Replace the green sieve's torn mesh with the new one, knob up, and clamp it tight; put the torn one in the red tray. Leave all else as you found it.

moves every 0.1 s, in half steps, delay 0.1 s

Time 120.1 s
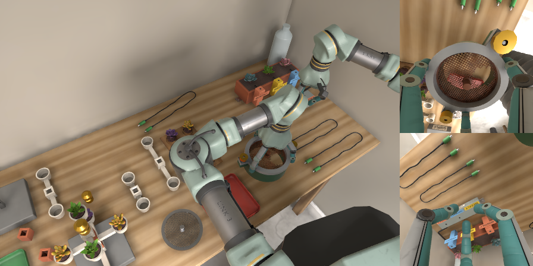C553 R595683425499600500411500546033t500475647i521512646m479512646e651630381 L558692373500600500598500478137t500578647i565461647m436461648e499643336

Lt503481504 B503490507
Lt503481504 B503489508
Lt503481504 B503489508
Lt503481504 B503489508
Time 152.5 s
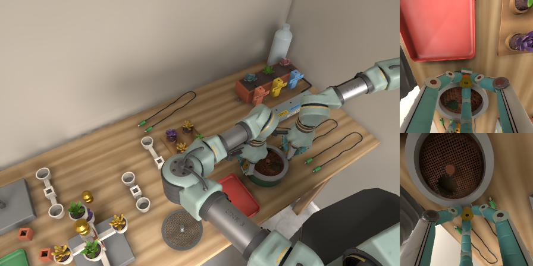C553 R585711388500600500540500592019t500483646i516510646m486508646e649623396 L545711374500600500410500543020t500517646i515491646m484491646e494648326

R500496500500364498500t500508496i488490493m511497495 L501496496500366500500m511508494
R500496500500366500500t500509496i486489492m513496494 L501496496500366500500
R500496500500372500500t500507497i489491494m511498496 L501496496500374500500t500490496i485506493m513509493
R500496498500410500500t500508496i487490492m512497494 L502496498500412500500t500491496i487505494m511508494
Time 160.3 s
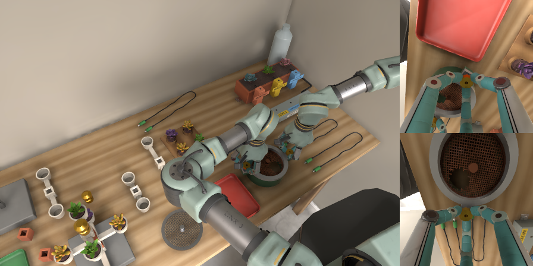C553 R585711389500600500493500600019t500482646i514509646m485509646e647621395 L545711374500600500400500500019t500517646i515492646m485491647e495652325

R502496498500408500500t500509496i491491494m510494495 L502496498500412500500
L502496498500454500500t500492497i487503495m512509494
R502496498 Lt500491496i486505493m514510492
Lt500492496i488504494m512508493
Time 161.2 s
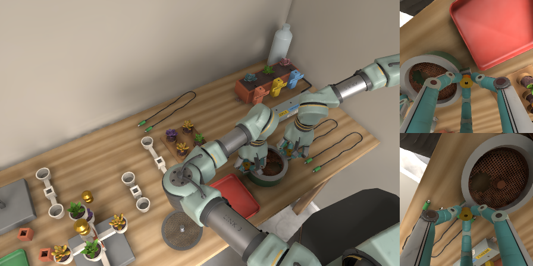C553 R585711389500600500438500579021t500481646i515509647m484510647e646618395 L545711374500600500416500445021t500518647i515491647m483490647e495656325

R502498498500562500500t500497500i503502500m497501500e498504500 L502496500500562500500t500503500i503498500m497498500
R502498498500590500500t500497500m497501500 L502498500500590500500t500503500i503498500m497498500
R502498498500610500500 L500498498500608500500t500503499
R502498498500622500500i503501500 L500498500500620500500i502499500
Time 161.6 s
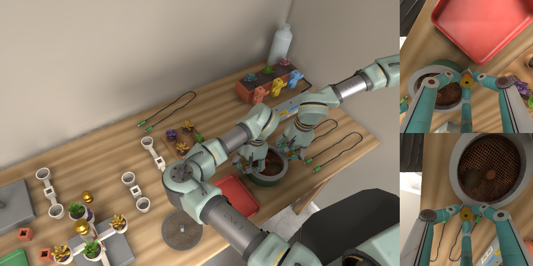C553 R585711388500600500473500596027t500478646i518511647m481511647e647619395 L545711374500600500402500482028t500522647i518489647m480489647e495653325

R504498497500628500500 L500498498500624500500t500501500i502499500
R504498497500630500500m499500500 L502498498500626500500
R502496498500628500500 L502496498500626500500
R502498498500628500500t500499500 L502496498500626498500i501500500
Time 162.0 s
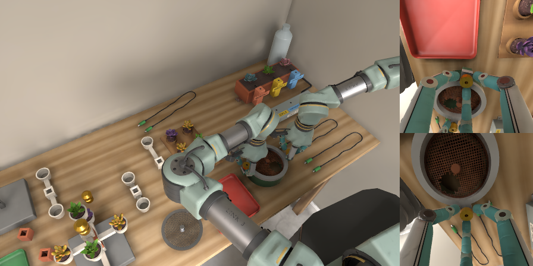C553 R585711388500600500547500588030t500477646i520512647m480512647e648621396 L545711374499600500416500554031t500523646i520488647m479488647e495647326

R500498498500628500500 L502496498500626498500
R502498498502628500500 L502498498500624500500
R502498498502628500500 L502498498500624500500
R502498498500628500500 L502498498500624500500
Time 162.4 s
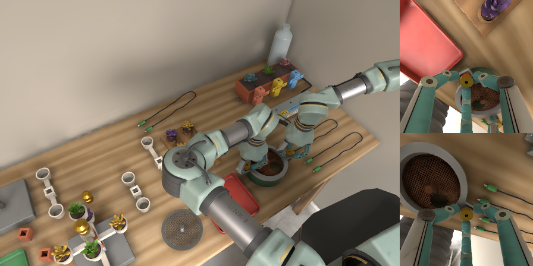C553 R585711388500600500595500530031t500476646i520512647m480512647e649625396 L545711374500600500475500597032t500523647i521488647m479488647e495641327

R502498498500628500500 L500496498500626500500
R502498498500628500500 L502496498500626500500
R502496498500628500500 L502496500500626500500
R502496498500628500500 L502498498500626500500
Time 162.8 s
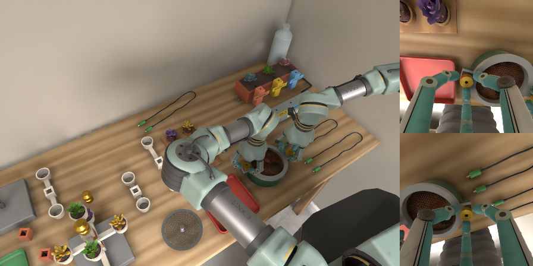C553 R585711388500600500589500455031t500476646i520512647m480512647e651629397 L545711374500600500549500587032t500523647i521488647m479488647e495636327

R500498498500628500500 L500498498500626500500
R500498498500628500500 L500498498500626500500
R500498498502630500500 L502496498500626500500
R502498498500630500500 L502498498500626500500
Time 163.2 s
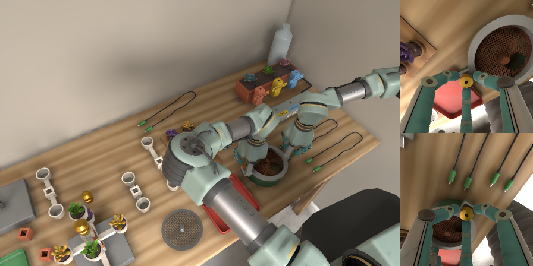C553 R585711388500600500533500405031t500476646i520512647m480512647e652634397 L545711374499600500596500530032t500523647i521488647m479488647e496631328

R502498498500628500500 L502496498500624500500
R502498498500628500500 L502498498500624500500
R502496498500628500500 L502498498500626500500
R502498498500628500500 L500498498500626500500
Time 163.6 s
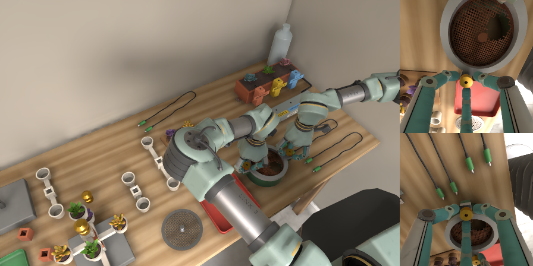C553 R585711388500600500457500410031t500476646i520512647m480512647e653640398 L545711374500600500590501456032t500523647i521488647m479488647e498627329

R502498498500628500500 L500498498500626500500
R500498498500628500500 L500496500500626500500
R500498498500622500500 L502498498500618500500
R500498498500586500500 L502496498500584500500
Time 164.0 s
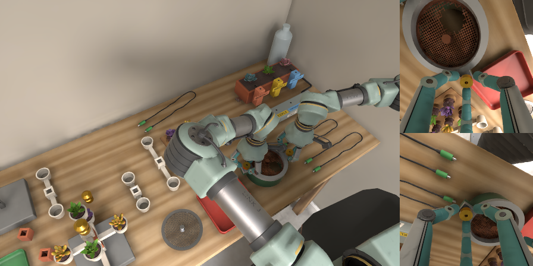C553 R585711388500600500406500466031t500476646i520512647m480512647e654646397 L545711374500600501535500406032t500523647i521488647m479488647e499623329

hold
R502498498
hold
hold
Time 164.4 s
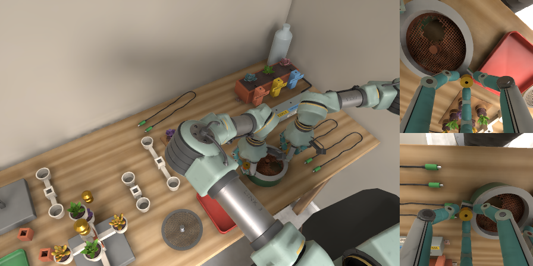C553 R585711388500600500400500493031t500476646i520512647m480512647e654649397 L545711374500600500508500400032t500523647i521488647m479488647e499622329

hold
hold
hold
R500498500
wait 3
Rt500504500i496498500m504498500 L500498498t500496500i496502500m505502499
R502498498500498500500t500505500i495497500m505497500 L500498498500498500500t500495500i496503500m506503499
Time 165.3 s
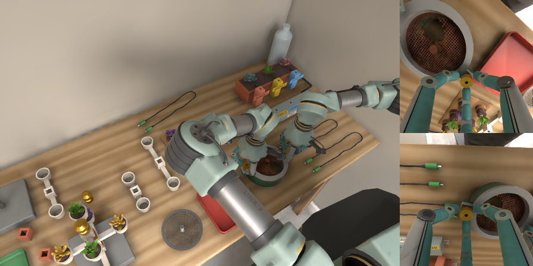C553 R585711389500600500400500493031t500476646i520512647m480512647e654649397 L545711374500600500508500400032t500523647i521488647m479488647e499622329

R502498498502496500500 L500498498500496500500t500495500i496503500
R502498498502492500500t500505500i495497500m505497500 L502498498500492500500t500495500i495503500m504503500
R500498498500486500500t500499500i499500499m505497499 L502498498500486500500t500499500i495503500m499500500
R502498498500476500500t500504498i493496496m506497497 L502498498500476500500t500496498i494503497m506504497
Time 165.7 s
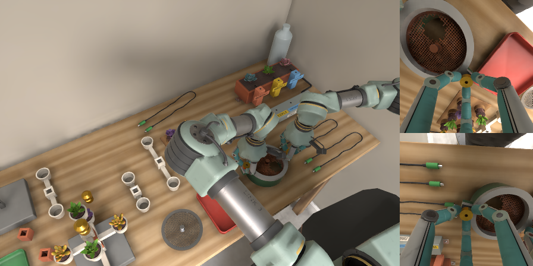C553 R585711389500600500401500490022t500481647i517510648m484509647e654649397 L545711374500600500511500401022t500519647i517490647m484490647e499622329

R502498498500456500500t500509496i487492493m512494493 L502498498500456500500t500491495i488506493m512507493
R502498498500434500500t500510495 L502498498500434500500m513508493
R502496498500404500500t500509496 L502498498500406500500m511508494
R502496498500382500500i489492494 L502496498500386500500i490505495
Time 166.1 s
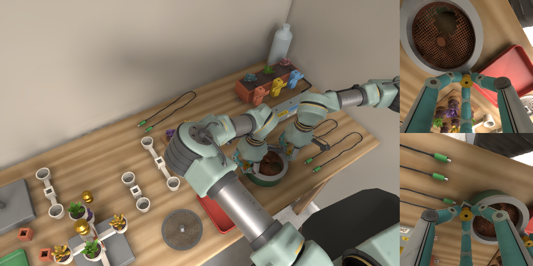C553 R585711388500600500407500462020t500481646i516510647m485508646e654647397 L545711374500600500539500408020t500518646i515491646m485490646e499623329

R502496498500368500500 L500496498500372500500
R500496498500364500500 L500496500500368500500
R499496496500364500500t500509496i488491493m513494493 L500496498500368500500e494532499
R499496496500364500500t500510496i487491493m514493493 L502496500500368500500
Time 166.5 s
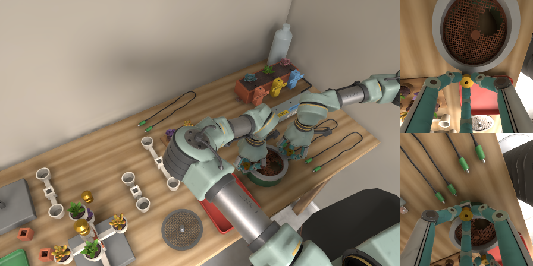C553 R585711388500600500461500408020t500481646i516509646m485508646e654641398 L545711374500600500592500460020t500518646i515491646m485490646e498626329

R502496498500362500500t500512495i485490492m516492492 L502496498500368500500
R502496498500362500500t500511496i486491493m514493493 L502496498500368500500
R502496498500362500500t500512495i485490492m515493492 L502496498500368502500t500490496i488506494m512510494
R502496498500362500500t500512494i484490491m516492491 L502496498500368502500t500492497i490505495m510509495
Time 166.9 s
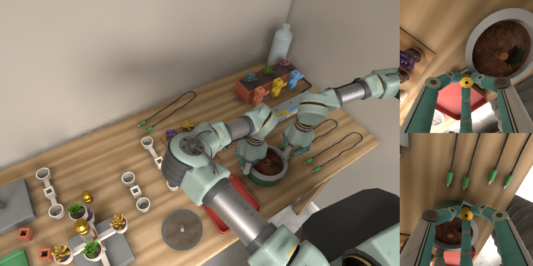C553 R585711388500600500541500409020t500481646i516509647m485508646e652635397 L545711374500600500593500537020t500518646i515491646m485490646e496631328

R502496498500362500500t500511495i485491492m514493492 L502496498502366502500
R502496498500362500500t500512494i483490491m515492491 L500496498502366500500t500491496i488506494m512510493
R501496496500364500500 L502496498502366500500t500489495i487507493m513511492
R502496498500362500500 L502496498500368500500t500488494i485508492m515512491
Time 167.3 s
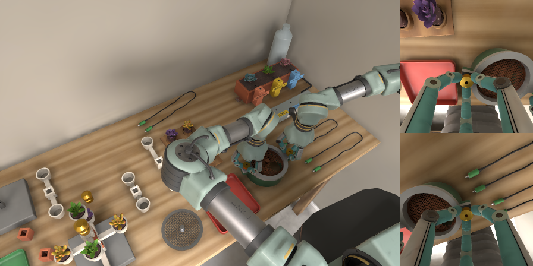C553 R585711388500600500595500469019t500482646i516509647m485508646e651630397 L545711374500600500538500593020t500518646i515491646m485491646e495635327

R502496498500362500500 L502496498500368500500
R502496498500362500500t500510495i485490492m514492492 L502496498500368500500
R502496498500364500500t500512495i484489491m516491491 L502496498500368500500t500489495i487507493m513511492
R502496498500364500500 L502496498500368500500t500488494i485508492m514512491
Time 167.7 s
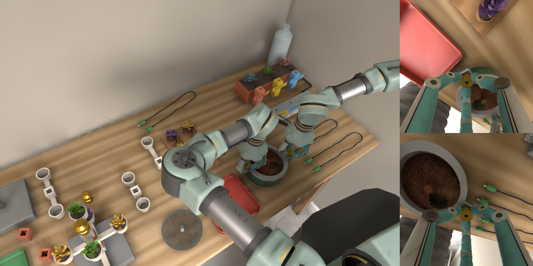C553 R585711388500600500587500549019t500482646i516509647m485508646e649625396 L545711374500600500460500592019t500518646i515491646m485491646e494641326

R500496498500362500500 L502496498500368502500
R500496498500362500500t500510495i487491492m514493492 L502496498500366502500t500491496i490505495m509509494
R502496498500362500500t500509496i488492494m513494494 L502496498500366500500
R502496498500362500500t500510495i487491492m514493492 L502496498502368500500
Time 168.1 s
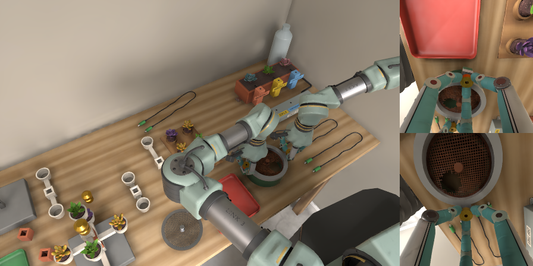C553 R585711388500600501523500597019t500482646i515509647m485508646e648622396 L545711374499600500406499535020t500518646i515491646m484491646e495647326

R502496498500362498500t500512494i485490491m516493491 L502496498502368500500
R502494498500370498500m517492491 L502496498500376500500
R502490500500408500500i484490491m516492491 L502492498500412500500t500490495i490507494m512509493
R502488500 L502488498500454500500t500488495i489508493m514509492
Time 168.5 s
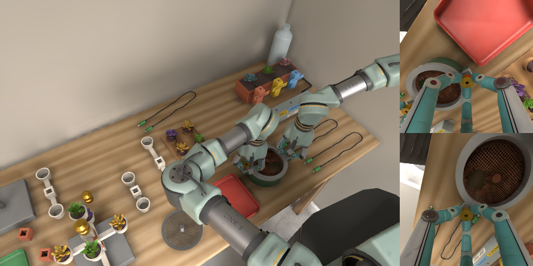C553 R585711388500600500446500584019t500482646i516508647m486509646e646618395 L545710374500600500408500460020t500518646i514491646m483492646e495653325

R502488498500486500500 Lt500487494i487509492m516510491
Rt500508497i488493494m510494495 L502492498i488509493
Lt500489495i490507495m513509493
Lt500491496i493506496m511507494
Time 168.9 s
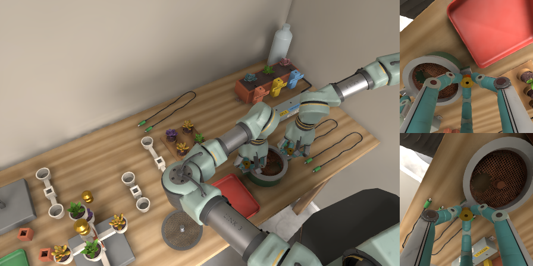C553 R585709388500600500436500577020t500481646i516508647m486509646e646617395 L545709374500600500414500449019t500518646i514491646m484492646e495654325

Rt500509496
R502496498 L502496498
R502488498 L502486498
R500476500 L500474500
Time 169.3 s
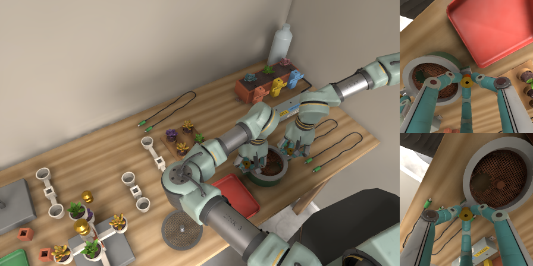C553 R585709388500600500436500577020t500481646i516508647m485508646e646617395 L545709374500600500414500449020t500518646i515491646m484491646e495654325

R499456506500506500500 L496456511
R497446515500512500500 L490446531498500500500
R491454533500522502500 L481456565
R486474552500532500500 L471474596
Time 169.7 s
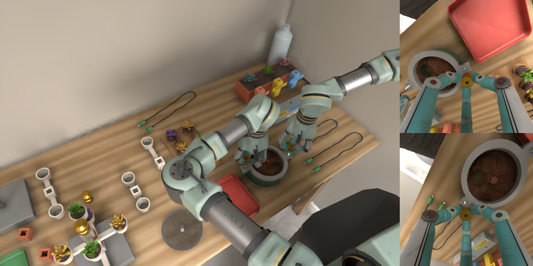C553 R584702390500600500439500579020t500481646i516508647m485508646e647613394 L544702377500600500414500449020t500518646i515491646m484491646e495650326

R481490565500540500500 L464492618
R478496570500544500500 L460502623
R478498568500544500500 L464526612t499489495i491507495m512509493
R479496568500544500500 L470554592t499488495i489508494m513510493
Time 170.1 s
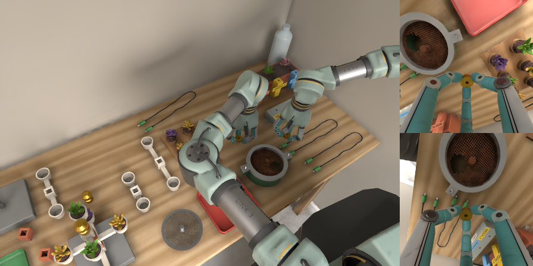C553 R581701402500600500459500591020t500481646i516508647m485508646e646614394 L538701398500600499414499449020t500518646i515491646m484491646e504645334

R481496565502544502500i488494494m510493495 L481586557t499487494i487509493m515511492
R481504565502542502500 L491602526t499487494
R481534557502538500500 L497596505t499487494
R485568546500530500500 L502578498t499486494i488509493m514510491
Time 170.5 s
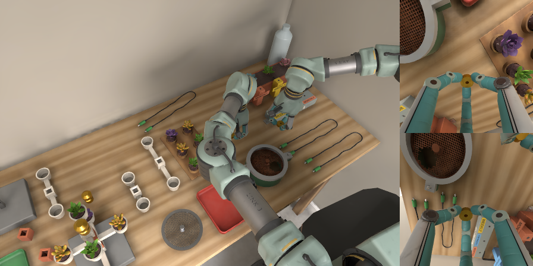C553 R577701414500600500485500599020t500481646i516509647m485508646e642617394 L535716408500600499414499449019t500518646i515492646m485492646e514650341

R491596526500518500500 L499552496t499488495i490507495m512509493
R497602513t500511495i487492493m512493493 L501534496t499490495i493506496m510508494
R500588500t500512494i486491492m514492492 L501516496t499490495
R502568498t500509496i489493495m511494495 Lt499490495
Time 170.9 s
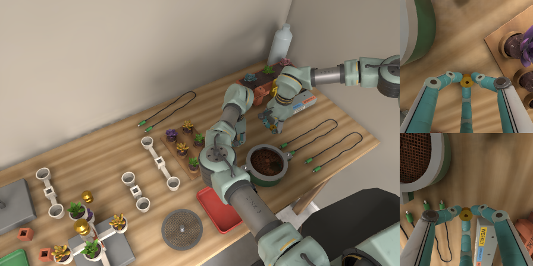C553 R576717419500600499496501600020t500481646i516509647m485508646e637629395 L535726408500600499414499449020t500519646i515492646m485492646e516657340

R501546496i489493494 Lt499490495
R502530498
R502514498
hold
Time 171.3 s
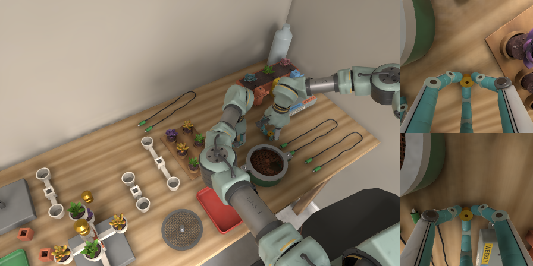C553 R576726419500600500495500600020t500482646i516509647m485508647e635636395 L535726408500600499414499449020t500519646i516492646m485492646e516658340

hold
Rt500507497i491494496m509495496 Lt499492497i495504497m508506496
Rt500502499i497498499m503498499 Lt500497499i498501499m503502499
Rt500499500i501500500m499500500 Lt500501500i501500500m499500500
Rt500498500i502501500m498501500 Lt500502500i502499500m498499500
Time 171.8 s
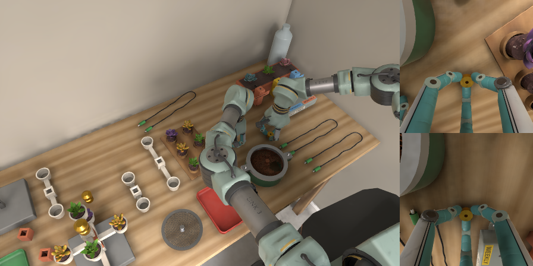C553 R576726419500600500495500600020t500481646i516509647m485508647e635636395 L535726408500600499414499449021t500519646i516492646m485491646e516658340

Rt500497500i503502500m497502500 L502498498t500503500i503498500m497499500
Rt500496500i503502500m496502500 L502496498t500504500i504498500m496498500
R500484498t500494500i505503500m494504500 L502484498t500505500i504497500m495497500
R499466496t500497500 L501468496t500503500
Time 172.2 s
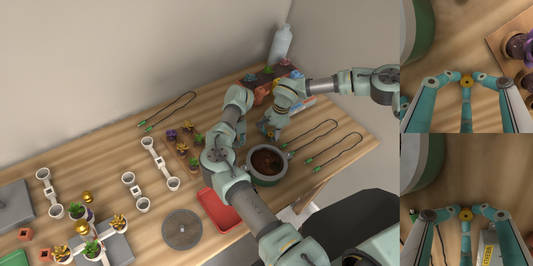C553 R576727419500600500495500600027t500478646i519510647m482510647e635636395 L535726408500600499414499449027t500522646i519490646m482490646e516658340

R499436496m497502500 L499440496t500502500i502498500m497498500
R500414490i501501500 L497418496e492462502
R497394476502496500500e503424493 L485398495
R491392457500492500500 L470390492
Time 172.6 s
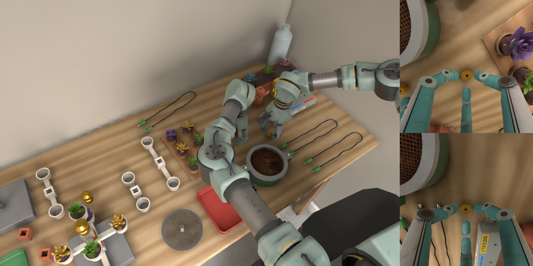C553 R576718419500600500495500600035t500474646i523513647m478513647e636630395 L535718408500600499414499449035t500526647i522488646m478487646e514653340

R483406428500484500500 L442398486
R474428405500480500500 L421416482
R470458386500476500500 L406444479
R467478380500474498500 L408466481
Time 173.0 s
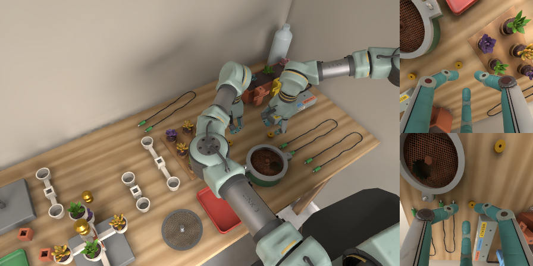C553 R573702409499600500488500599035t500475646i523513647m478513647e637617393 L526701407499600500414499449036t500526647i522488646m478487646e509643338

R469494384500474498500 L425484483
R472496396500476500500 L447492489
R481498418498482500500 L472496492
R488498441498488500500
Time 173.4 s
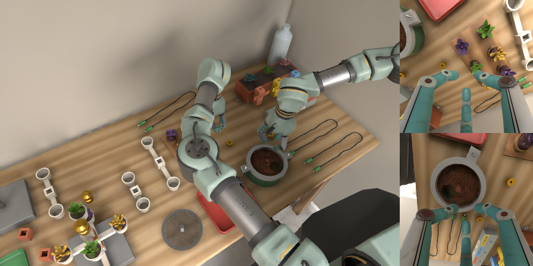C553 R567699389500600501473499596035t500475646i523513647m478513647e632612390 L512697404500600499414500449036t500526647i522488646m478487646e503639334

R495498468
hold
R501498496
hold
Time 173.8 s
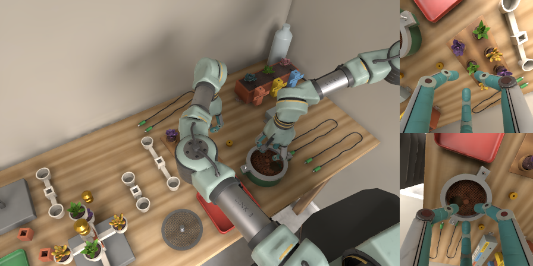C553 R565699381500600500468500595035t500475646i523513647m478513647e629612389 L510697404500600499414499449036t500526647i522488646m478487646e502639334

hold
Rt500495502i504502501m496503501
Rt500474505i522513504m478513504
Rt500444498i549528498m451529498
Rt500431485i564537484m436537484
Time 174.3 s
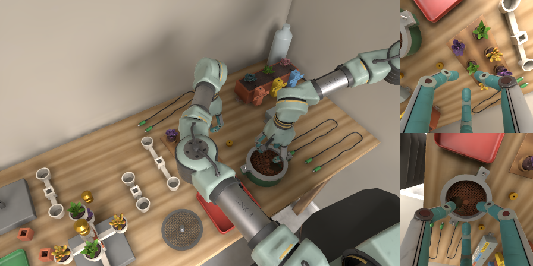C553 R564699381500600500468500595061t500460650i533519650m467519650e629612389 L510697404500600499414499449036t500526647i522488646m478487646e502639334

Rt500442477i554531477m446531477
Rt500466480
Rt500485489m486508489
hold
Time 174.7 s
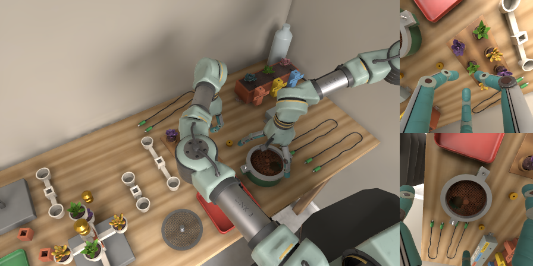C553 R565699381500600500468500595142t500400635i592553631m408553631e629612389 L510697404500600499414499449036t500526647i522488646m478487646e502639334

hold
hold
R504506499500498500500t500503502i497499502m503498502
R504516499t500512509i490494508m511494508
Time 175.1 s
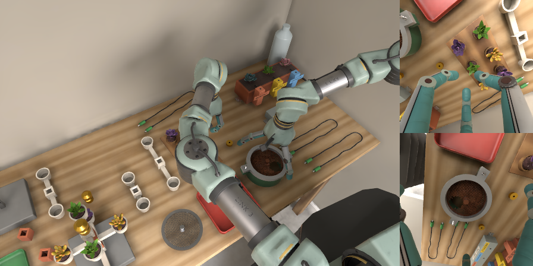C553 R565699381500600500468500595142t500390627i592553631m404555629e629612389 L510697404500600499414499449036t500526647i522488646m478487646e502639334

R504526499t500512510i489494509m511494508
R502530500502498502500t500511509i490494508m510494508
R502530500t500512508i492496505m508495506
R502530498t500506504i494497504m507496505
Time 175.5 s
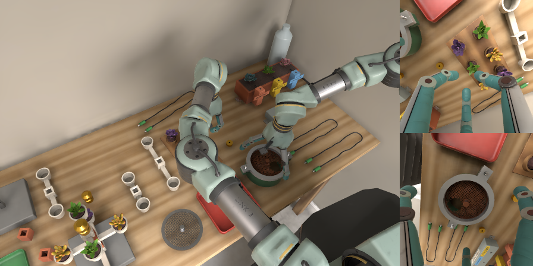C553 R565704382500600500467500594142t500403638i582547640m416549637e628614389 L510697404500600499414499449036t500526647i522488646m478487646e502639334

R504530497t500505503m506496504
R504530497t500499499m503498501
R502530500500498500500t500504502i492495504m508496504
R502530500t500499499i498498501m501500500
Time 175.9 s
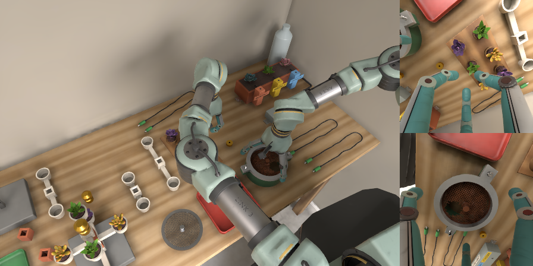C553 R565710381500600501466499594142t500409641i577545643m422545641e627618390 L510697404500600499414499449036t500526647i522488646m478487646e502639334

R502528500t500505502i492495503m507496503
R502524498t500500501i504502498m498501500
R502516498t500505503i498499501m504498502
Rt500499500i505503498m496502499
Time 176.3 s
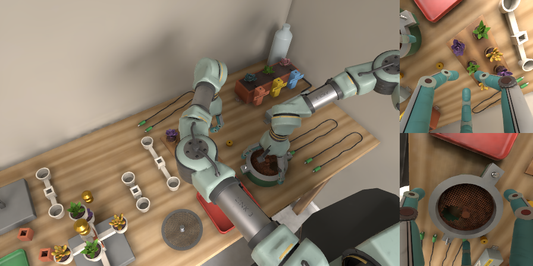C553 R565715382500600500465499594142t500412643i573542644m426543643e626622390 L510697404500600499414499449036t500526647i522488646m478487646e502639334

hold
hold
hold
Rt500507504i496498503m504498503
Rt500508504
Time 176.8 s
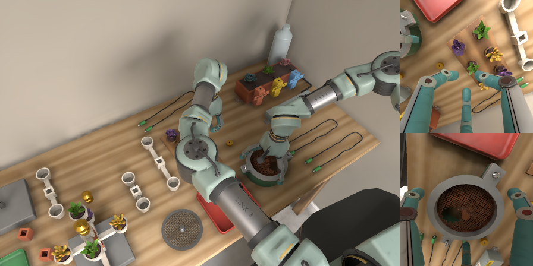C553 R565716382500600501465499594142t500411642i576544643m423544643e626623391 L510697404500600499414499449036t500526647i522488646m478487646e502639334

Rt500506504i495497503m505497503
Ri494497502m506497502
Ri494497501m506497501
Rt500502500m504498501
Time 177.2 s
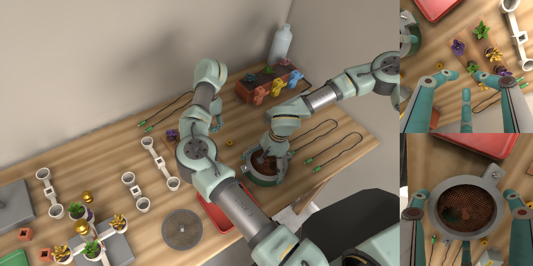C553 R565716382500600501465499594142t500418647i570541647m429541646e626623391 L510697404500600499414499449036t500526647i522488646m478487646e502639334

Rt500504500i496498500m505497500
Rt500504500i496498500m504497500
Rt500499500i501500500
Rt500507502i490494503m509495503
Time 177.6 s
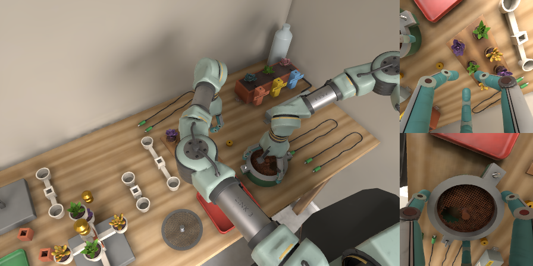C553 R565716382500600501465499594140t500420646i566539646m434539646e626623391 L510697404500600499414499449036t500526647i522488646m478487646e502639334

Rt500516504i479487504m520489505
Rt500525505i468482504m529484505
R504490497m529484504
R504480497i470482504
R502462498
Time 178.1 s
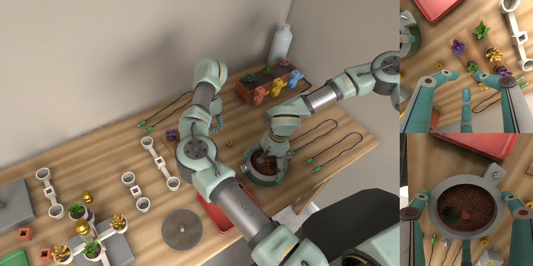C553 R565715382500600501465499594136t500422647i565538647m436537647e626623390 L510697404500600499414499449036t500526647i522488646m478487646e502639334

R502444500
R505420505498502500500
R512402516498504500500
R523400542498508500500
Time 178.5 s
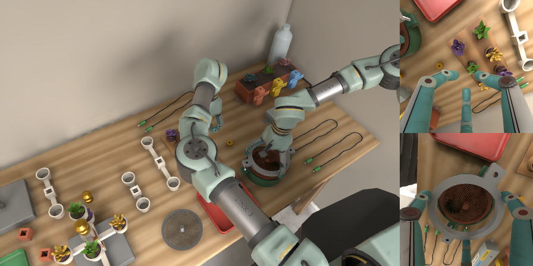C553 R565705382500600500466500594136t500422647i565538647m436537647e628617390 L510697404500600499414499449036t500526647i522488646m478487646e502639334

R535414570500512500500 L505498497
R549444596500514498500i470481503 L515498493
R556470609500516498500 L532498487500502500500
R559488616500518500500 L556498476
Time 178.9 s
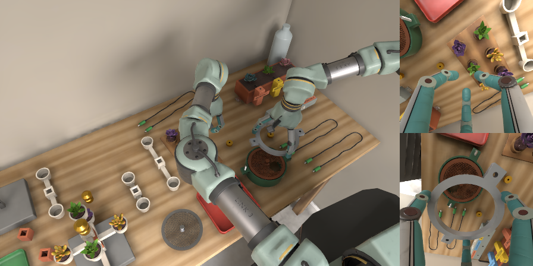C553 R571692395500600500472500596136t500422647i565538647m436537647e636608390 L511697403500600499414499449036t500526647i522488646m478487646e502640334

R559496616500520500500 L579500467500504500500
R561498616502520500500 L600500459502504500500
R559498614502518500500 L613500454502506500500
R556496609502516500500 L620500450500506500500
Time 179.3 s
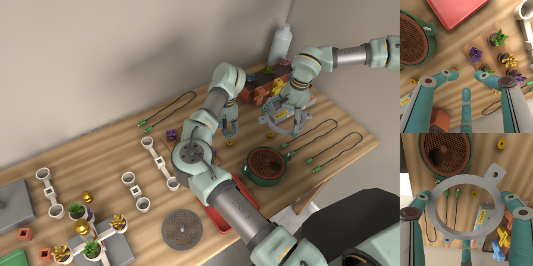C553 R582691415500600499484501599136t500422647i565538647m436537647e645610393 L525697398499600500413500451036t500526647i522488646m478487646e500641332

R551498598500516500500i471480503 L622500450500506498500
R538498576500512500500 L620500450500506498500
R528498553502508500500 L618500451500506498500
R514496528502504500500 L612500452
